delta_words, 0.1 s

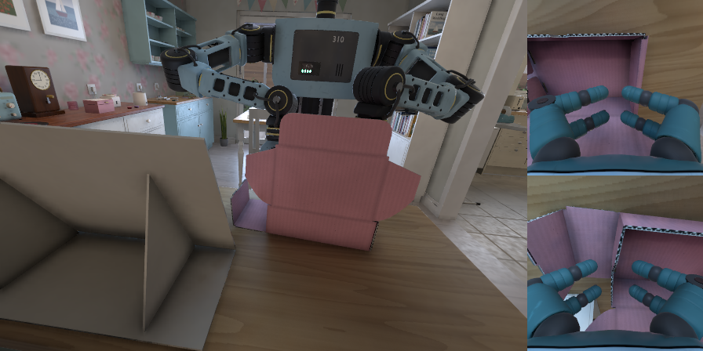R 38 265 518, -3 98 -21, 99 0 -12, 38, tips 19 -28 114, 19 27 111, -19 26 111, -19 -26 111. L 213 222 468, 0 100 0, 97 0 -25, 14, tips 19 15 109, 19 -15 109, -19 -15 109, -19 15 109. Base. Camera 323, 2 38 92, 100 -5 0

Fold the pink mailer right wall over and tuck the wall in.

R left 24 up 36 away 3 tipaway 2 ccw 1 tipright 6 close 6t500500501i500496498m500496498r500504498 L left 9 down 9 away 3 tipaway 0 close 1t500500500i500500500m500501499r500500500 B500500500
